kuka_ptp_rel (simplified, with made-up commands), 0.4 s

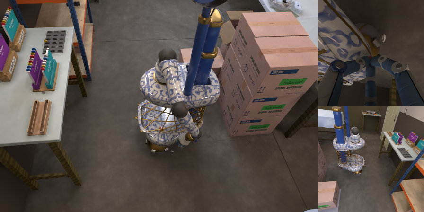R joints -93 102 28 84 -80 49 117, -29 266 283, 36 -24 -90, 56 83 1, 0, tips 0 -10 145, 7 3 145, -7 3 146. Torso joints 340. Base. Camera 304 1096 1915, -12 -58 -80, -99 12 6

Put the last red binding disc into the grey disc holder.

PTP_REL {A1 0.38, A2 -0.04, A3 -0.06, A4 -0.45, A5 0.25, A6 0.11, A7 -0.85}
GRIP(13.3)
